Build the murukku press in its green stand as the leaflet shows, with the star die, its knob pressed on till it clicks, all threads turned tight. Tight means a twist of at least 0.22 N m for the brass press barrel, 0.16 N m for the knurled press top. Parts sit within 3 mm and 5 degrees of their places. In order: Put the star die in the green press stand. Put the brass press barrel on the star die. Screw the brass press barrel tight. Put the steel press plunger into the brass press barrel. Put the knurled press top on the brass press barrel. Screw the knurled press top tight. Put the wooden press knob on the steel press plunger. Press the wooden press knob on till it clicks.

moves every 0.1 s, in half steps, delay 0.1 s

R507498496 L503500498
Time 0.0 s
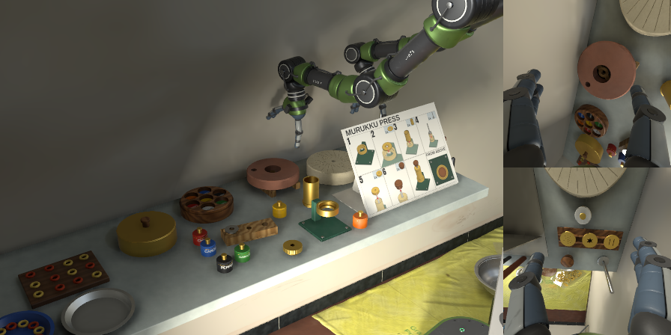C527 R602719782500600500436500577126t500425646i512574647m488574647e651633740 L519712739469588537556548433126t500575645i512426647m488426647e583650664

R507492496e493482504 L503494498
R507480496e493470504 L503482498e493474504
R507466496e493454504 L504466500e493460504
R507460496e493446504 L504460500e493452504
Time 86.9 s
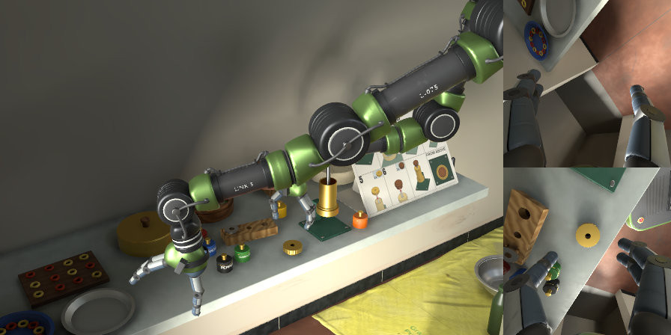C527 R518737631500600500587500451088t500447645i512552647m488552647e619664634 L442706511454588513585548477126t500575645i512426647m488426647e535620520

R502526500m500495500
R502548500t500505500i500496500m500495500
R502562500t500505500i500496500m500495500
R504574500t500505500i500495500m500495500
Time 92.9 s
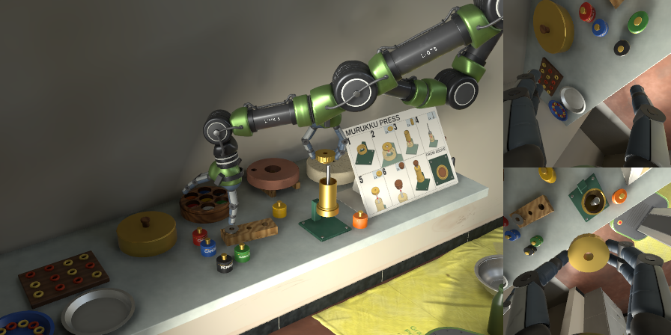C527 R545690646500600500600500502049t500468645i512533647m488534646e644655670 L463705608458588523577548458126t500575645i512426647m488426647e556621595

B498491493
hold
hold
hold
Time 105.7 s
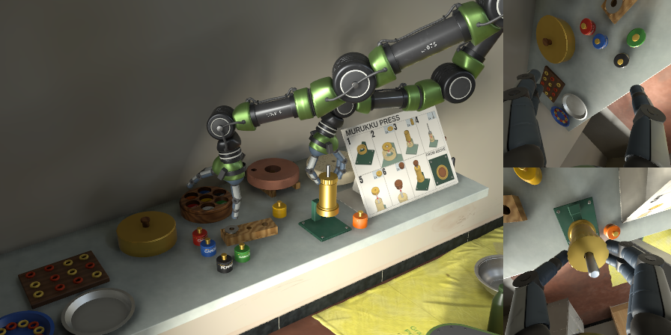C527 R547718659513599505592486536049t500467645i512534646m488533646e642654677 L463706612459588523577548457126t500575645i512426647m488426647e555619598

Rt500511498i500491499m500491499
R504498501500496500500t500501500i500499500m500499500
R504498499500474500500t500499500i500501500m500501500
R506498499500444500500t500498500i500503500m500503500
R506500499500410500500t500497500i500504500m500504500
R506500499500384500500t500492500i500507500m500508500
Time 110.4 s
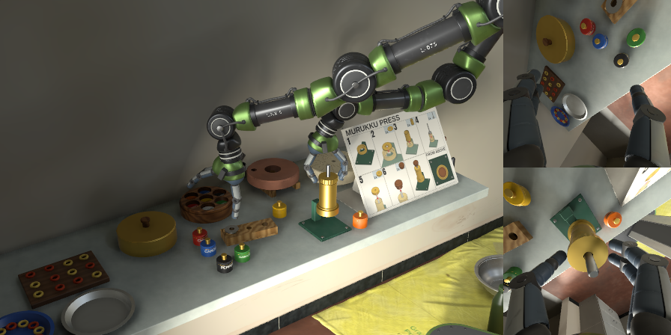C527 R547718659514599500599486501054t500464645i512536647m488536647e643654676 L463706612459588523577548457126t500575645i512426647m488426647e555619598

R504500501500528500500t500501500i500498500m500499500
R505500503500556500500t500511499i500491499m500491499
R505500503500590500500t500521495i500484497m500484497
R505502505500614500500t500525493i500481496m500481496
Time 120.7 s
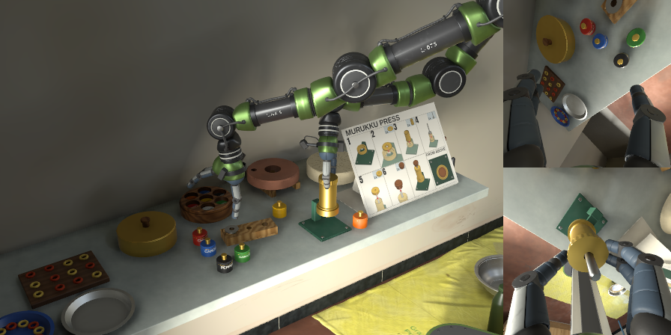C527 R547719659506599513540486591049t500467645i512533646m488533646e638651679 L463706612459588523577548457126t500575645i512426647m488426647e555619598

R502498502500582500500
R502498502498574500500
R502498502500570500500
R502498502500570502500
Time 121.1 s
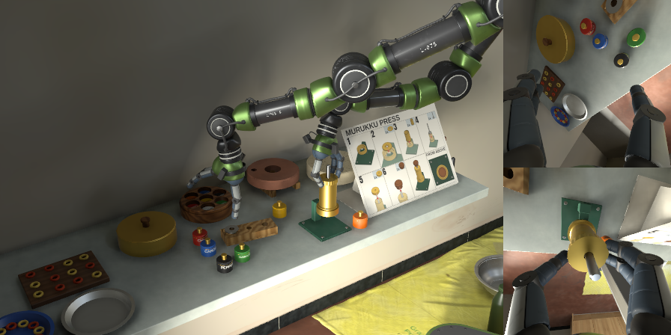C527 R547719659512599508577486562049t500467645i512533647m488533646e641653678 L463706612459588523577548457126t500575645i512426647m488426647e555619598

R502498502500566502500
R502498502500548502500
hold
Rm500481495
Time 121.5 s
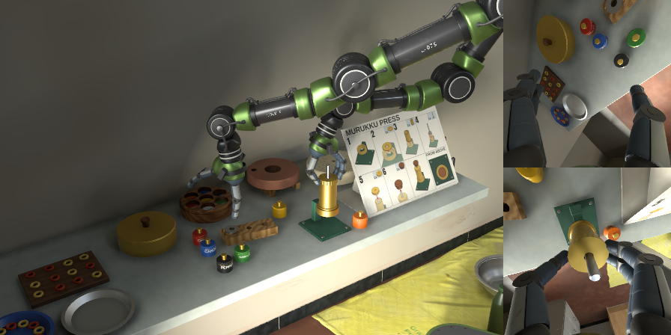C527 R547719659513599505592487537049t500467645i512532647m488534646e642654678 L463706612459588523577548457126t500575645i512426647m488426647e555619598

hold
Rt500520495i500484496m500481496
Rt500515497i500488498m500486498
Rt500505499i500496499m500495499
R505494497t500499500i500501500m500501500
R505472497t500498500i500502500m500502500
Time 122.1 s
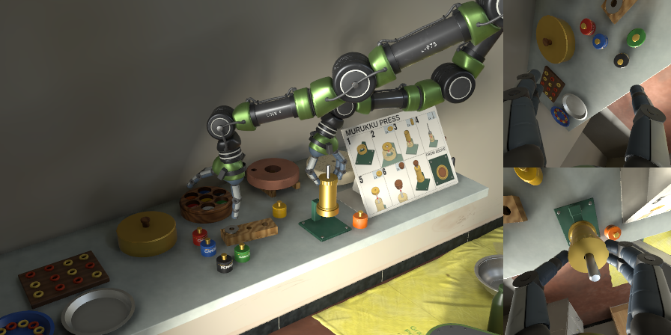C527 R547719659512599505592487536051t500466645i512534647m488535647e643654678 L463706612459588523577548457126t500575645i512426647m488426647e555619598

R506442499t500497500i500503500m500503500
R506404501t500496500i500503500m500504500
R507376507t500488500i500512500m500511500
R513360516500498500500t500487501i500513500m500511500
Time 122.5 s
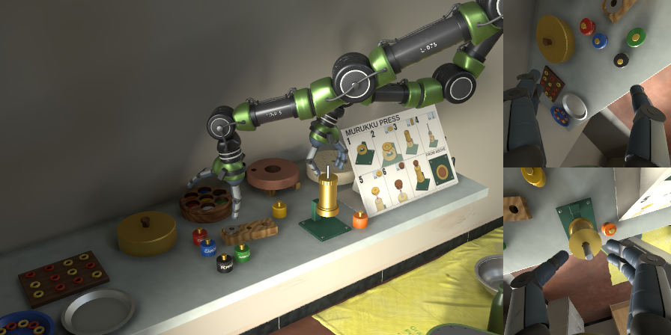C527 R547704659512599505593487535061t500461645i512538647m488540647e643654677 L463706612459588524577548457126t500575645i512426647m488426647e555619598

R524358530500496500500
R541370553500492500500
R556388574498490500500
R573416595498490500500
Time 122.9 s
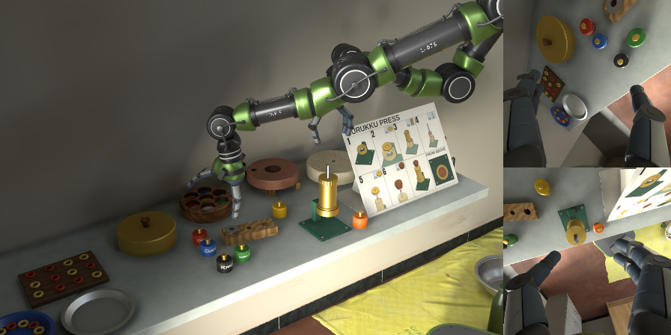C527 R553680667511599505591488539080t500451646i512548647m488548647e644655680 L463706612459588524577548457126t500575645i512426647m488426647e555619598

R584444611498490502500
R592472620498488502500
R595492623498488502500
R595506625500488500500
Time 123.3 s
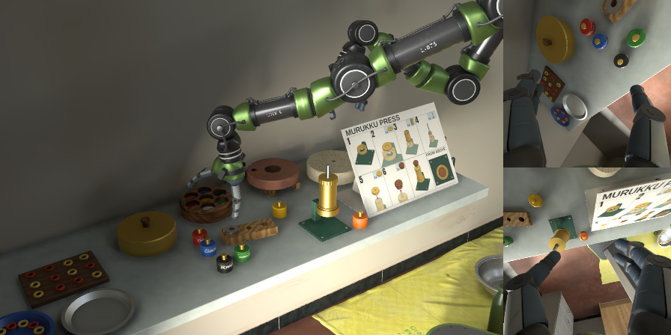C527 R567673687508600504589491545080t500451646i512548647m488548647e654660688 L463706612459588524577548457126t500575645i512426647m488426647e555619598

R595514625500488500500
R593522624500488502500
R593526622498490502500
R593530622498490502500
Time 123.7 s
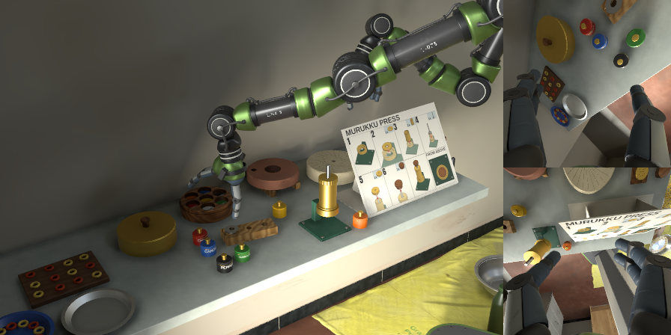C527 R583676708507600504586492551080t500451646i512548647m488548647e666664694 L463706612459588524577548457126t500575645i512426647m488426647e555618598

R592534620498490502500
R592540620498490500500
R590544618498490500500
R590548618500490500500
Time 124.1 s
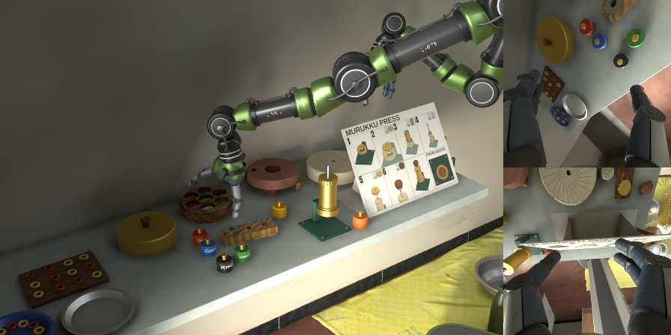C527 R599682730505600503582494556080t500451646i512548647m488548647e676666696 L464706612459588524577548457126t500575645i512426647m488426647e555618598

R587552617500490502500
R587556615500492502500
R587560613498492502500
R584564611498492502500
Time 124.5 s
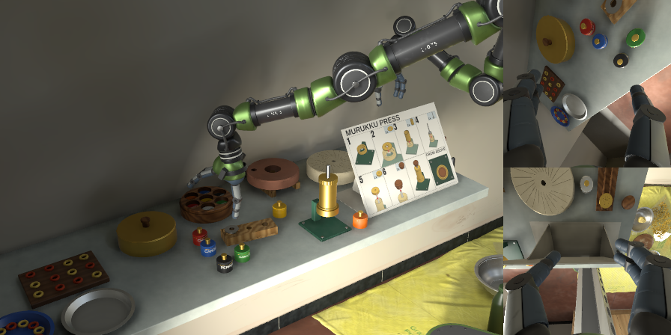C527 R614691750503600502579496561080t500451646i512548647m488548647e680666699 L464706612459588524577548457126t500575645i512426647m488426647e555618598

R584570609500492502500
R581578606500490502500
R578586602500490500500
R570598594500490500500
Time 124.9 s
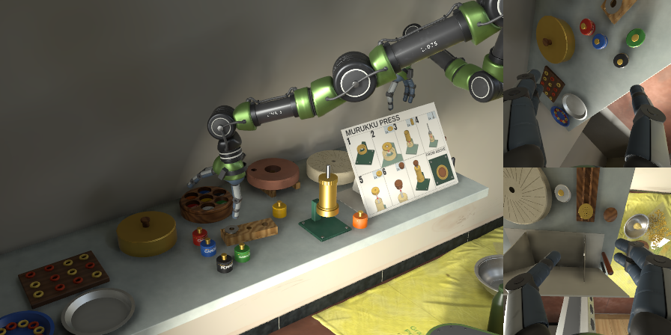C527 R628705769502600501576498565080t500451646i512548647m488548647e681665705 L464706612459588524577548457126t500575645i512426647m488426647e555618598

R562610583500490502500
R551620567498490502500
R539624551498490502500
R527610531
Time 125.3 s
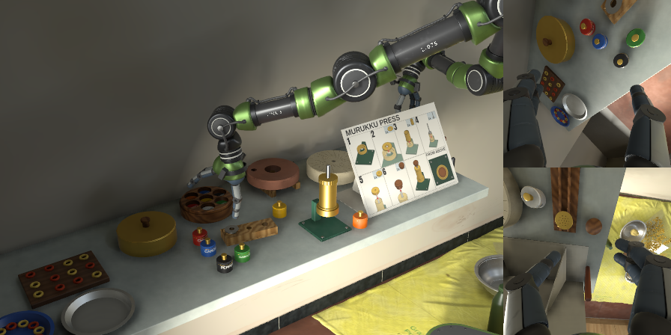C527 R638725782500600499572500570080t500451646i512548647m488548647e681663714 L464706612458588523577548457126t500575645i512426647m488426647e555618598

R515586515500494500500
R507550505
hold
R502506500502500502500
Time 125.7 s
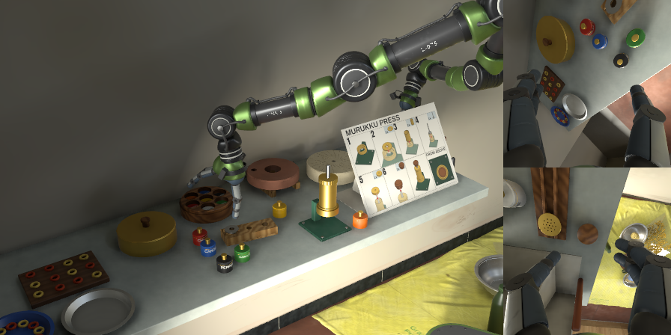C527 R639736784500600499570500572080t500451646i512548647m488548647e680662718 L464706612459588523577548457126t500575645i512426647m488426647e555618598

hold
hold
hold
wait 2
R500504500
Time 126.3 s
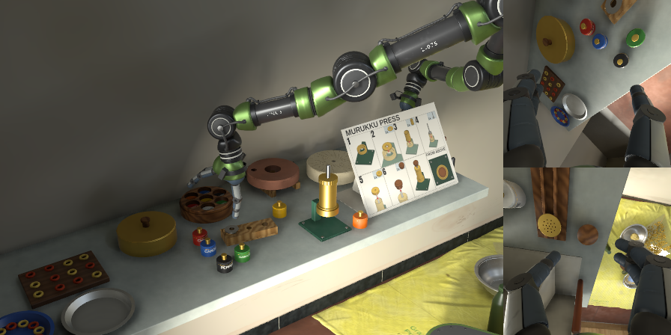C527 R639736784500600500570500572080t500451646i512548647m488548647e681662717 L464706612459588523577548457126t500575645i512426647m488426647e555618598

hold
hold
R502502502
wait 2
R504512501t500504500i500495500m500495500
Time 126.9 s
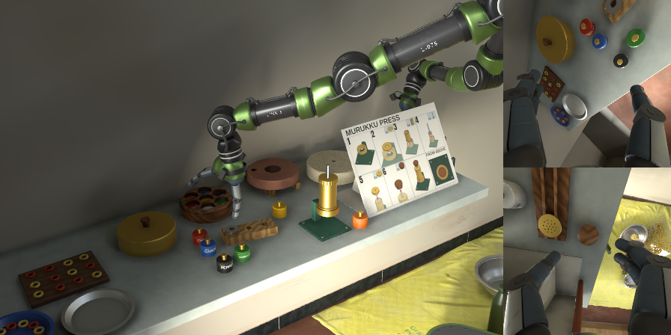C527 R639736784500600500570500572080t500451646i512548647m488548647e681662717 L464706612459588523577548457126t500575645i512426647m488426647e555618598

R504526501
R504546501t500504500
R502562502t500504500i500495500m500495500
R502570502500502500500t500505500i500495500m500495500
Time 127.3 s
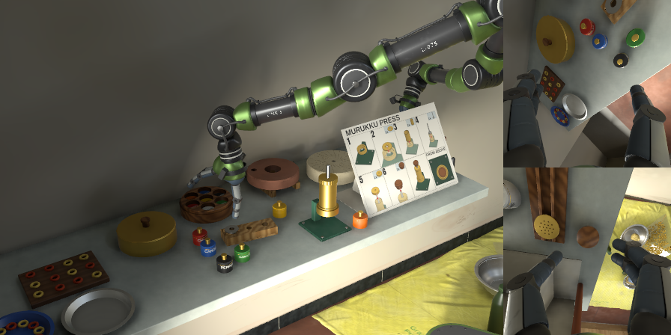C527 R639743784500600500570500572071t500455646i512544647m488543647e680661720 L464706612459588523577548457126t500575645i512426647m488426647e555618598

R504572501i500495500m500495500
R504564501t500505500i500495500m500495500
R504554499500500500500t500505500i500495500m500495500
R502538500t500505500i500495500m500495500
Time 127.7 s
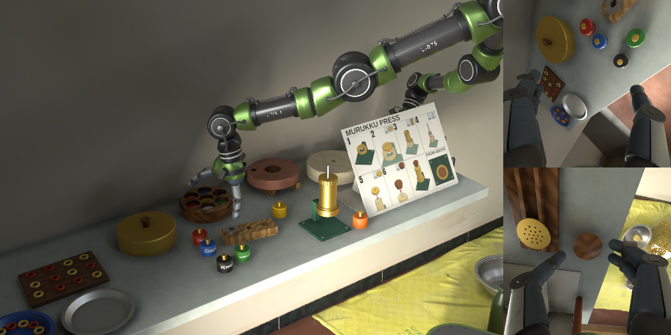C527 R639754784500600500570500571060t500461646i512538647m488537647e678658725 L464706612459588523577548457126t500575645i512426647m488426647e555618598

R502524500t500505500i500495500m500495500
R502512502t500505500i500495500m500495500
Rt500505500i500495500m500495500
Rt500505500i500495500m500495500
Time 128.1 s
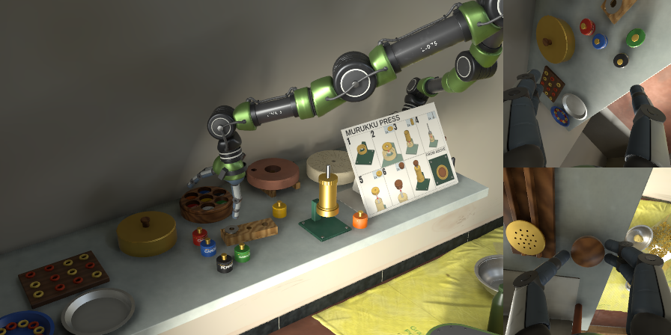C527 R639757784500600500570500571048t500466646i512532647m488532647e677657728 L464706612459588523577548457126t500575645i512426647m488426647e555618598

Rt500506500i500495500m500495500
Rt500501500i500495500m500498500
R502498500t500502499i500499499
R502482500t500514496i500490497m500490497
R502458500t500526491i500482495m500480495
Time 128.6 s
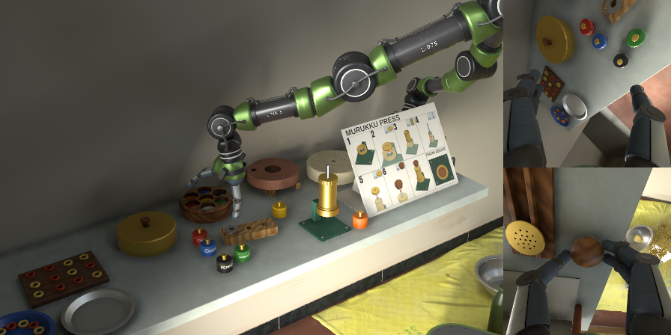C527 R639757784500600500570500571044t500468646i512529647m488530647e677657727 L464706612459588523577548457126t500575645i512426647m488426647e555618598

R502420502t500533486i500475492m500474491
R500388502t500531487
R491364508502502502500i500474492m500473491
R478354513505502503500
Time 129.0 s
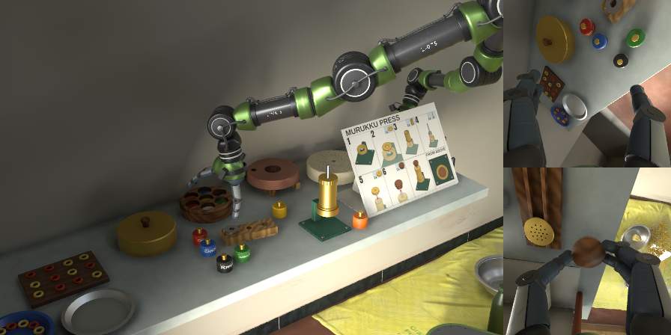C527 R639742784500600500570500571040t500472644i512529646m488530647e680661718 L464706612459588523577548457126t500575645i512426647m488426647e555618598

R461352508505500505500
R446356495507498505500
R431366471507494503500
R420378449505492503500
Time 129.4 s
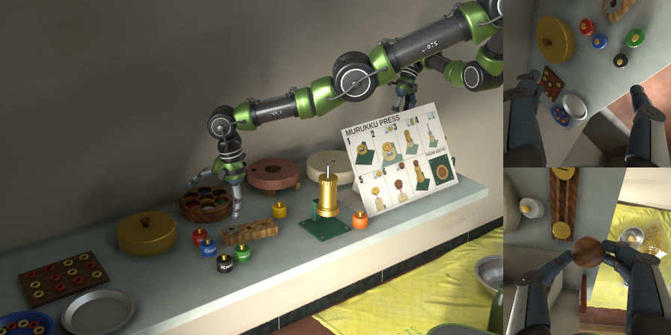C527 R631716785497600505570498571040t500472644i512529646m488529647e679662715 L464706612459588523577548457126t500575645i512426647m488426647e555618598

R412396428503488504500
R408412413503486504500
R406428401501484504500
R408438390499484504500
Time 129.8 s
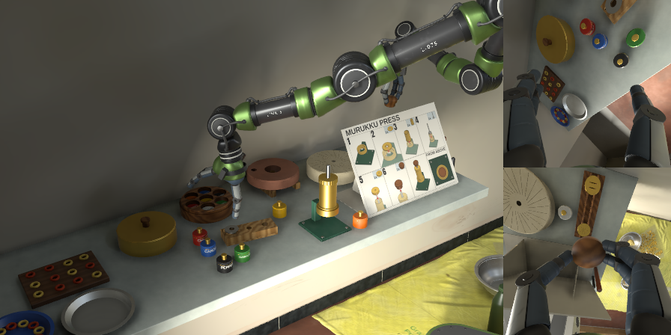C527 R615697772496600507565497576040t500472644i512529646m488529647e675663711 L463706612459588523577548457126t500575645i512426647m488426647e555618598

R411448384499484504500
R415454377499482504500
R418460372497480505500
R422464369495480503500
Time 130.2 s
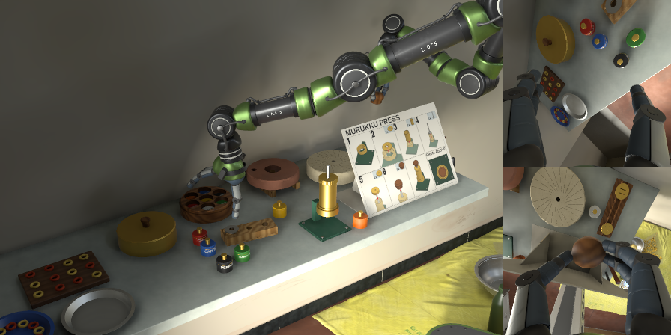C527 R599688751493600507557498582040t500472644i512529646m488529647e671664705 L463706612459588523577548457126t500575645i512426647m488426647e555618598

R423468367494480501500
R425474366496480501500
R427480364496478501500
R430486361496476499500
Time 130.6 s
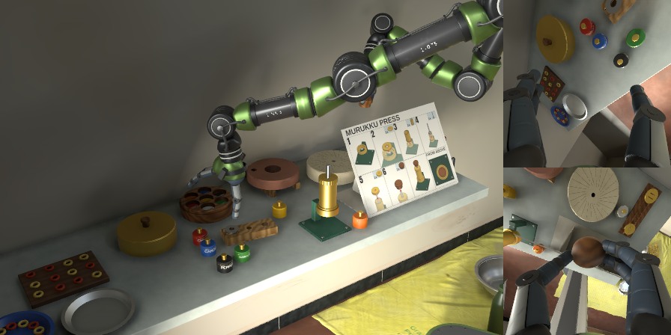C527 R584682727492600504546500589040t500472644i512529646m488529647e665663701 L463706612459588523577548457126t500575645i512426647m488426647e555618598

R430492359495476497500
R432498359495476497500
R434506358497476496500
R436512356497476495500
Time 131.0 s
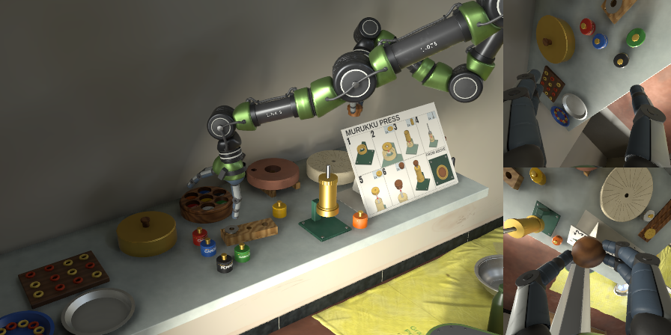C527 R571681702494600501533501595040t500472644i512529646m488529647e656660695 L463706612458588523577548457126t500575645i512426647m488426647e555618598

R441518355499474494500t500529489
R449526353499474494500
R458540357501472496500
R469552368499470496500
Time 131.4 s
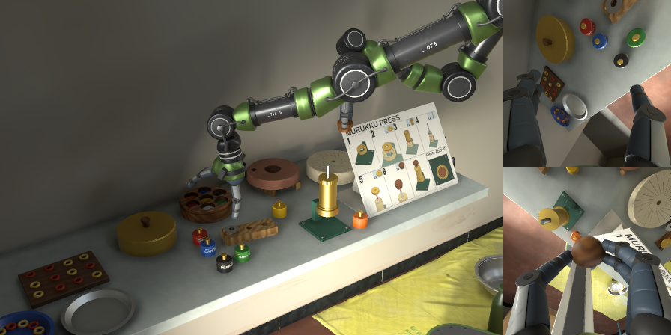C527 R561684676498600500517500598040t500472644i512529646m488529647e647656687 L463706612459588523577548457126t500575645i512426647m488426647e555619598

R484560401500472498500
R494560440498476498500
R501542475
R503522493
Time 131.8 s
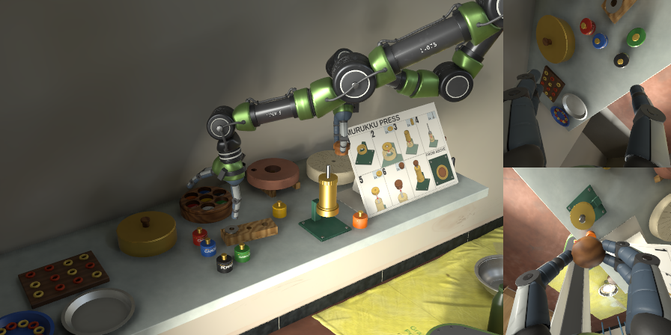C527 R557694659501600500501500600040t500472644i512529646m488529647e643654682 L463706612459588523577548457126t500575645i512426647m488426647e555619598

hold
hold
R504500501
hold
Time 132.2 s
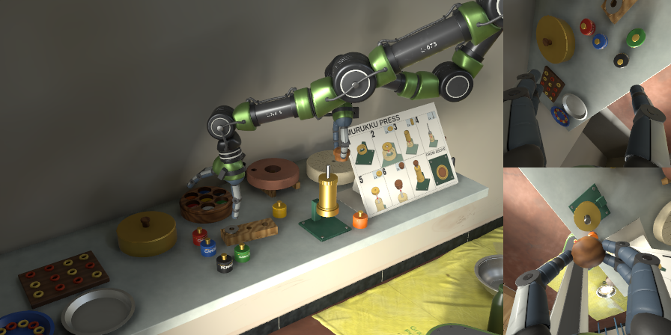C527 R557696658500600500500500600040t500472644i512529646m488529647e643654682 L463706612459588523577548457126t500575645i512426647m488426647e555619598

hold
hold
R504498501
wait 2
R504500501
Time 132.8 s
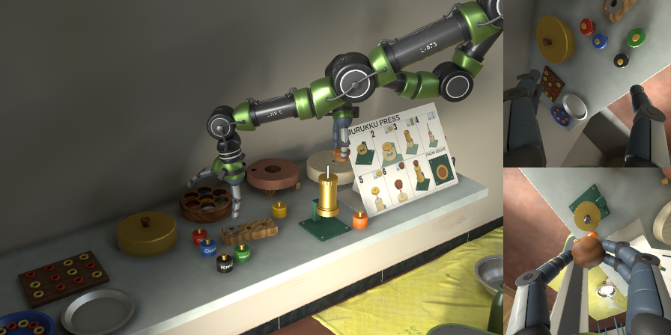C527 R557695658500600500500500600040t500472644i512529646m488529647e643654682 L463706612459588523577548457126t500575645i512426647m488426647e555619598

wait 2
R484506503502500500500
R466510503504500499500
R456512503506500499500
R460512502
R472514502
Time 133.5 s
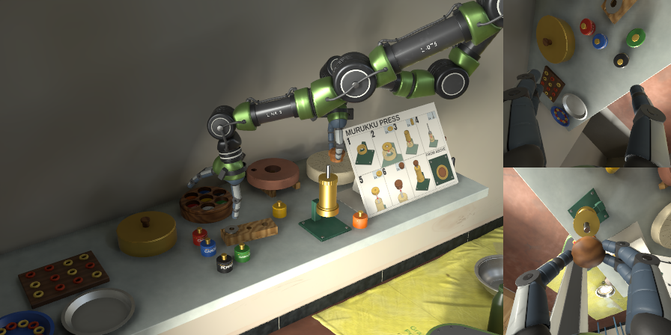C527 R551697659501600502500498600040t500472644i512529646m488529647e637650682 L463706612459588523577548457126t500575645i512426647m488426647e555619598

R482516502
R493518504500500500500
R498520502t500529490i500474491m500472490
R502524502
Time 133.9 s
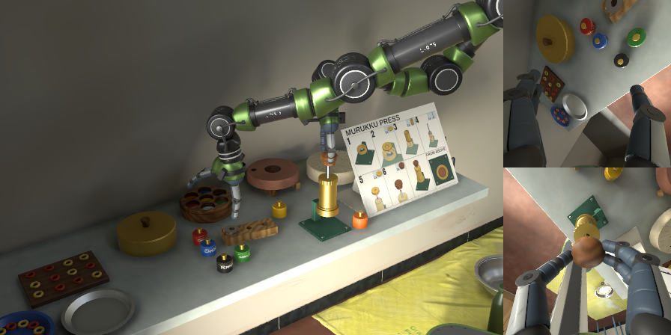C527 R548700659502600503500497600040t500472644i512529646m488529647e634648682 L463706612459588523577548457126t500575645i512426647m488426647e555619598

R504528499
R504520499
hold
hold
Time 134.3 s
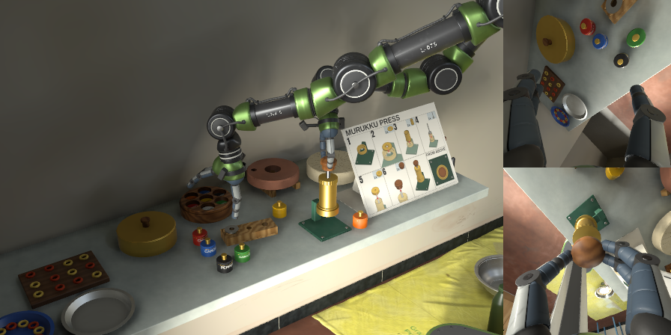C527 R547704659502600503500497600040t500471645i512528646m488529646e634648682 L463706612459588523577548457126t500575645i512426647m488426647e555619598

hold
R504504501
R504510501
R504516501
R504522501
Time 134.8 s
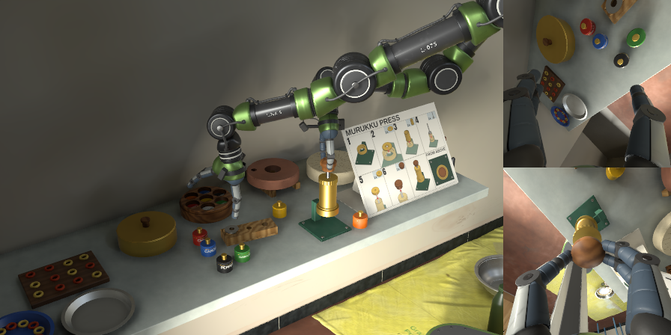C527 R547704659502600502500498600040t500471645i512528646m488529646e634648682 L463706612458588523577548457126t500575645i512426647m488426647e555619598

R505528503
R504532501
R504534501t500531487i500476492m500475492
R506534501
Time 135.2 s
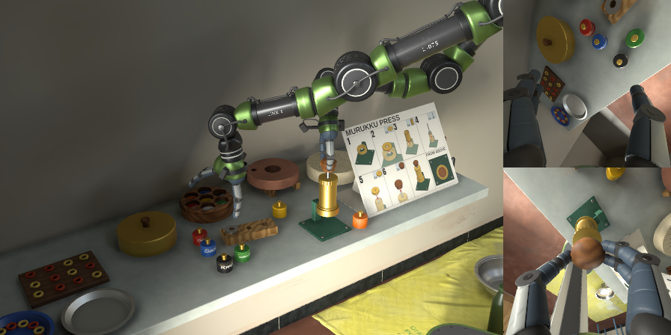C527 R547706659501600502500498600039t500472644i512527645m488529646e633647682 L464705612458588523577548457126t500575645i512426647m488426647e555618598

hold
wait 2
R509518504t500522492i500481495m500480495
R509512504t500508498i500493499m500493499
R509506502t500499500i500501500m500501500
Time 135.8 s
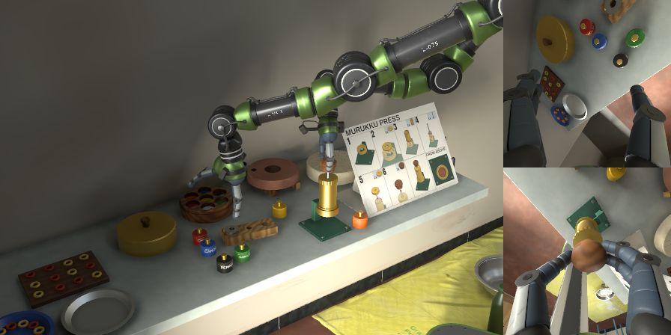C527 R547706659501600503500497600040t500472643i512528645m488530646e633648682 L464706612458588523577548457126t500575645i512426647m488426647e555618598

R509500502t500498500i500502500m500502500
R509498502t500498500i500503500m500503500
Rt500497500i500504500m500504500
Rt500491501i500508500m500507500
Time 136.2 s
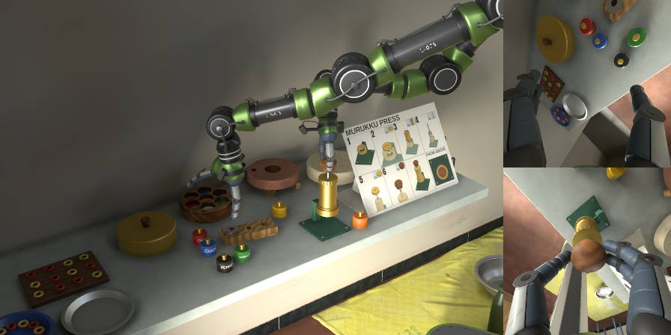C527 R547706659502600503500497600046t500469644i512531646m488533646e634648682 L463706612459588523577548457126t500575645i512426647m488426647e555619598

Rt500489502i500507501m500505501
Rt500492502
Rt500504501i500496501m500496501
R502496500t500505500i500495500m500495500
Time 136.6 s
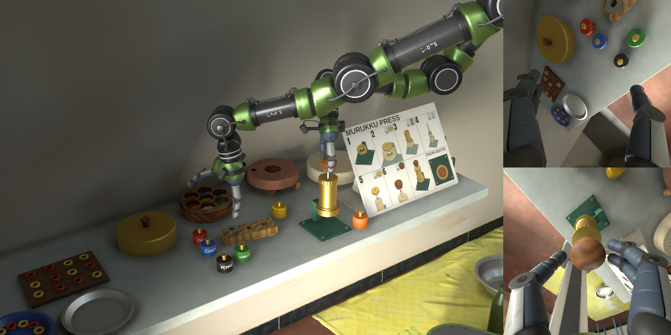C527 R548706659502600503500497600062t500459645i512538646m488538647e634648682 L463706612458588523577548457126t500575645i512426647m488426647e555619598

R504492501496500503500t500505500i500495500m500495500
R504488501t500505500i500495500m500495500
R507490503495500503500t500505500i500495500m500495500
R504492501496498503500t500505500i500495500m500495500
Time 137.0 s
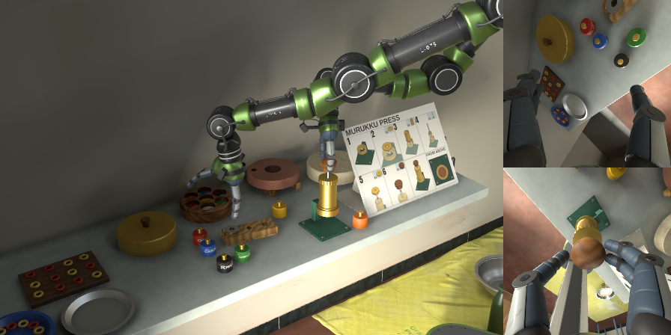C527 R548705659501600501500499600049t500466646i512532647m488532647e635649682 L463706612459588524577548457126t500575645i512426647m488426647e555619598

R504496501t500505500i500495500m500495500
Rt500505499i500496499m500496499
Rt500517495i500487497m500487497
Rt500528489i500478493m500478493
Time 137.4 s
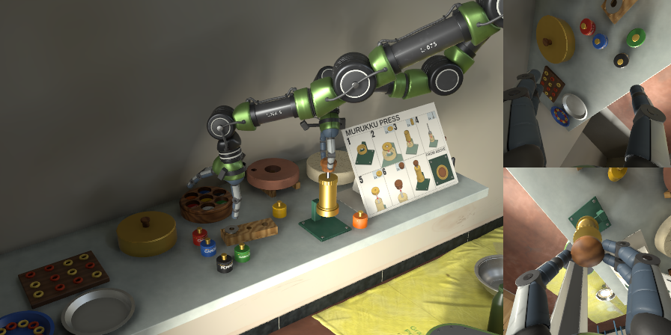C527 R548704659500600500499500600043t500469646i512529647m488530647e635649682 L463706612459588523577548457126t500575645i512426647m488426647e555619598

Rt500532487i500475492m500475492
Rt500531487i500474491m500474491
Rm500473491
Rt500530488
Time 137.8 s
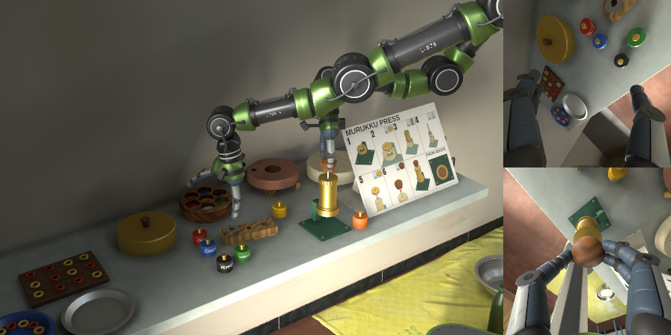C527 R548704659500600500499500600040t500472644i512529646m488529647e635649682 L463706612459588523577548457126t500575645i512426647m488426647e555619598

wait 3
R504496499
hold
hold
R504498501
hold
hold
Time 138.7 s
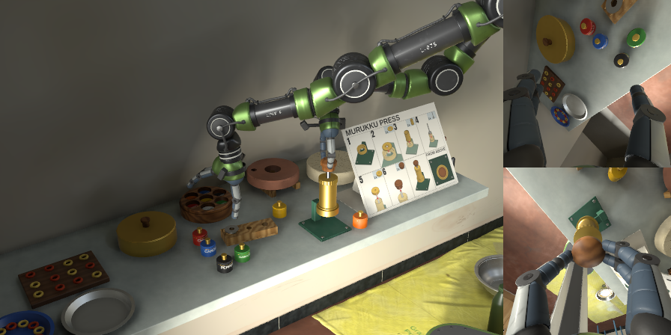C527 R548704659500600500499500600040t500472644i512529646m488529647e635649682 L463706612459588523577548457126t500575645i512426647m488426647e555619598

R504504501
R504508501
R504514501
R504518501
R506522501
